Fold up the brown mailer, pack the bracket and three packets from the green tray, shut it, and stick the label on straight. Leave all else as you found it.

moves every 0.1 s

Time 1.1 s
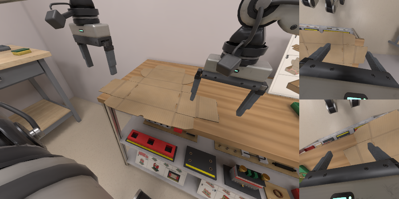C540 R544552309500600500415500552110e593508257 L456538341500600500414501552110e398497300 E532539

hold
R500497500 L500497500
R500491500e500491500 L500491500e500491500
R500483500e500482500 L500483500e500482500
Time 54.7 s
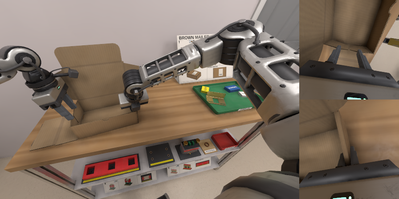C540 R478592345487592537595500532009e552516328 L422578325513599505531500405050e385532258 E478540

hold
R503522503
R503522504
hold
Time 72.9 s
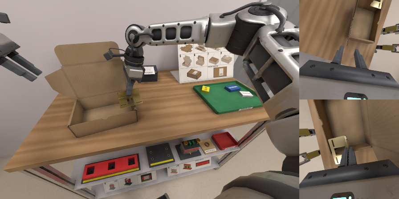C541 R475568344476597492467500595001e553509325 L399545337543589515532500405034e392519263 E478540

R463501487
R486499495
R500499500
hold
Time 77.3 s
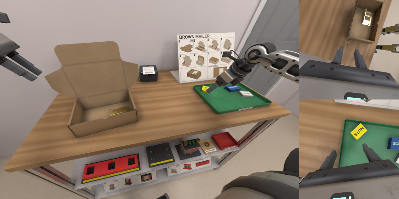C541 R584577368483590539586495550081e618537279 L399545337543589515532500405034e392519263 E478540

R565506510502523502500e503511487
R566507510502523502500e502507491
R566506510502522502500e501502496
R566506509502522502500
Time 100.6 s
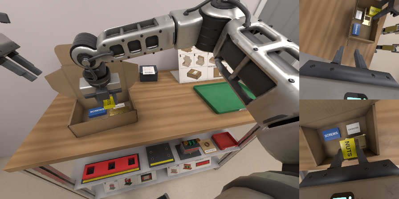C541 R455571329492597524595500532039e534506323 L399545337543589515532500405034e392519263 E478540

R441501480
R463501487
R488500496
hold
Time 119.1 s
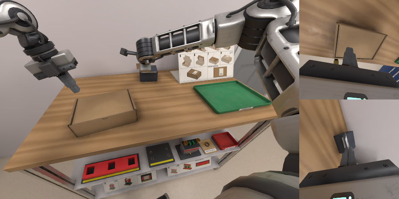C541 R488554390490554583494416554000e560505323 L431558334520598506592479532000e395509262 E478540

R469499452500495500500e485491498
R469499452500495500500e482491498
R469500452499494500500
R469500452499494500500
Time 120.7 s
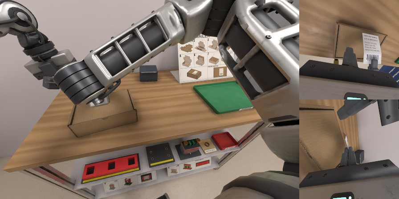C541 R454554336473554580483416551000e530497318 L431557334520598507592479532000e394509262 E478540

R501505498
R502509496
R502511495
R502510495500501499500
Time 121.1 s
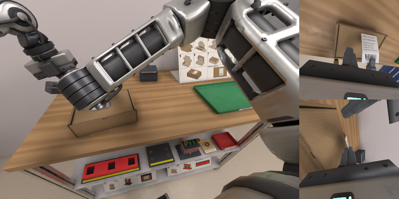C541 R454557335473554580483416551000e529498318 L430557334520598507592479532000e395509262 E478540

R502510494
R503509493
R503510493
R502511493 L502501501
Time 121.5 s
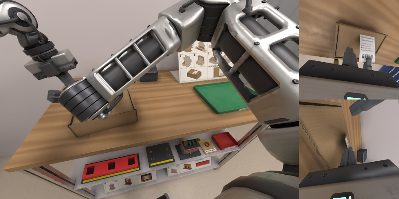C541 R455561332474555580482416552000e527500318 L430557334520598507592479532000e394509262 E478540

R502512493 L509506506499500503500
R502513494 L517511511498500505500
R503514495 L522514514498500506500
R502514496 L521515515498500506500
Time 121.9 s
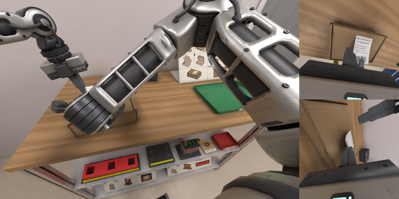C541 R456566329474554580482416552000e525502319 L437561337514599504594485532000e401510268 E478540

R501513496 L521514514498500507500
R501511497 L522514514498500507500
R501509498 L522514514498500506500
R500507499 L520514513498500506500
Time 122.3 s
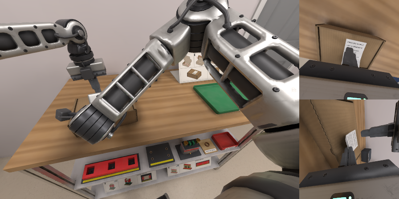C541 R457571328474554580482416551000e523505319 L446567344504600501594496532000e414512277 E478540

R500505499 L514515509
L508516506500500502500
R500500500 L503517503
L502515500
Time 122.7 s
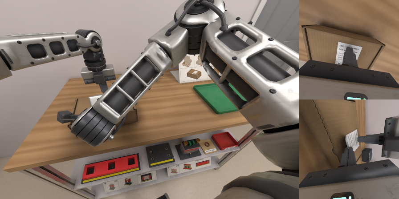C541 R457572328474554580482416551000e522506319 L450574346500600500595500533000e420516281 E478540

L502502495
L503491490
L506490483
L507496478
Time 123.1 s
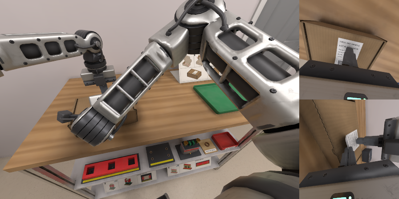C541 R457572328474554580482416552000e522506319 L452573342500600500595500533000e417513279 E478540

L505504483
L502508493
L501510498
R500500500500500500514 L501509498
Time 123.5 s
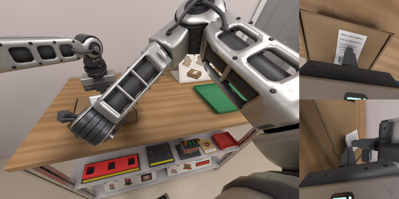C541 R457572328474555580482416552000e522506319 L453575338500600500595500533000e414513277 E478540

L500506498
L500505499
hold
R501498498
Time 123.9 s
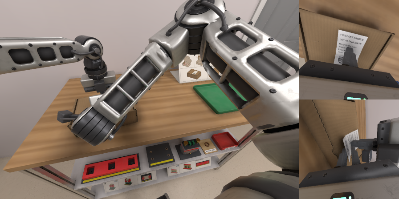C541 R457572328474555580482416552014e522506320 L453576338500600501595499533000e413513277 E478540

R505492487
R511486478499500500500e502488496 L500503499
R528484484493500498500e526482501 L500494498
R544483497486500496500 L501485495
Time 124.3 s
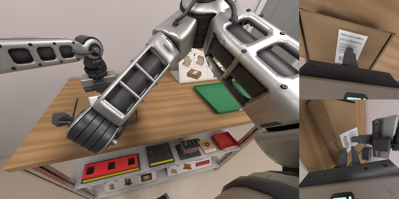C541 R460568322474556579482417553014e526501319 L453576337500600500595500533000e413513277 E478540

R553485508484500495500 L504482490
R554487513486500495500 L506488485
R554489516487500495500 L506497482e494489493
R554489517487500495500 L507503481e494492494
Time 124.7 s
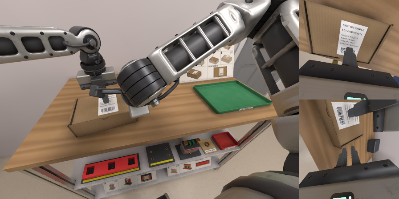C541 R485561326479575563476433571014e560499320 L455570331500600500595500532000e411508274 E478540

R554489516487500496500 L505510485
R553489516487500496500 L503515491
R552489517487500495500 L501517496
R549489516488500495500e545516475 L500513499
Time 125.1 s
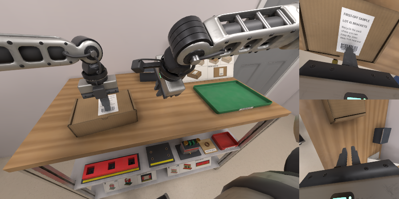C541 R508557333483587547472450582014e589506311 L457575327500600500595500532000e409509274 E478540

R531493509492500497500 L500507500
R511498503 L500505500
hold
hold
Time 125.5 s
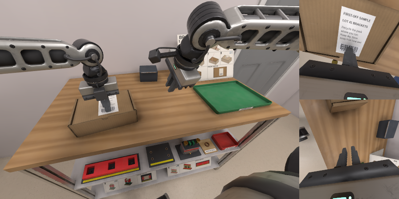C541 R516555336485590541471457585014e596509307 L457576327500600501595500533000e409510274 E478540

hold
hold
R500500502
hold
R500501502
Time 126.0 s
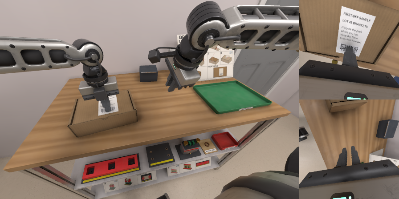C541 R516555336486590541471456585014e596509307 L457576327500600501595500533000e409510274 E478540

hold
hold
hold
R500500500500500500540 L498485499
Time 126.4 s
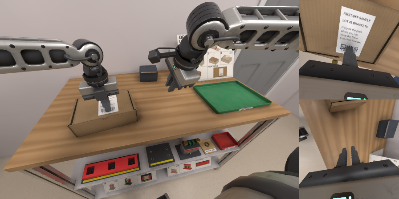C541 R516555336486590541471456585014e596509307 L457576327500600500595500533000e409509274 E478540

R500500500500500500540 L494466497500500500540
R500499500500500500540 L482463493503500501540
R499499500500500500516 L469475486505500502540
R499500500 L459484482506500502523
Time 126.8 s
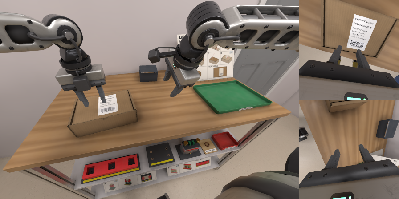C541 R516555336486590541471457585060e596509307 L447563323498600506595500533059e403503267 E478540

L454488480506500502500
L453489479506500503500
L453490479506500503500
L454490480506500502500
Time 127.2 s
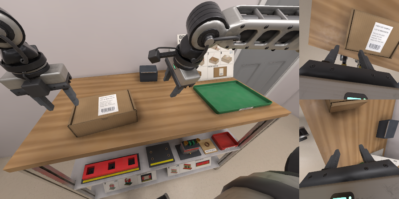C541 R516555336486590541471457585060e596509307 L427558314495599515595500533060e388502250 E478540

L453489480506500502500e475503456
L453489479506500503500
L457490480506500503500
L473494488504500502500
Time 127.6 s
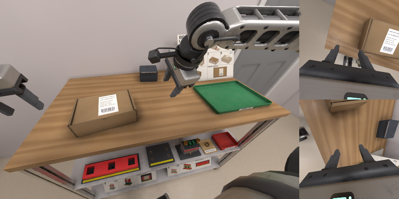C541 R516555336486590541471457585060e596509307 L408554306492597524595500533060e378505231 E478540

hold
L500500501
hold
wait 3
R500500499 L500500500
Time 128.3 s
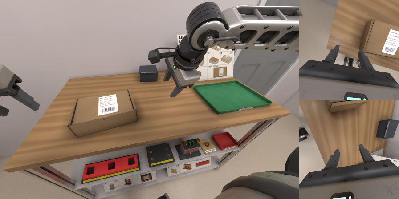C541 R516555336486590541471457585060e596509307 L407554305491597525595500532060e377506229 E478540

hold
hold
hold
hold
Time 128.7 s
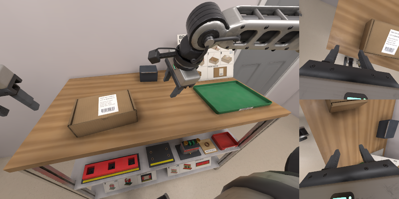C541 R516555336486590541471457585060e596509307 L407554305491597525595500532060e377506229 E478540

hold
hold
hold
hold
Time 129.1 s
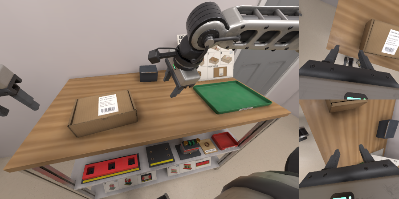C541 R516555336486590541471457585060e596509307 L407554305491597525595500532060e377506229 E478540

done
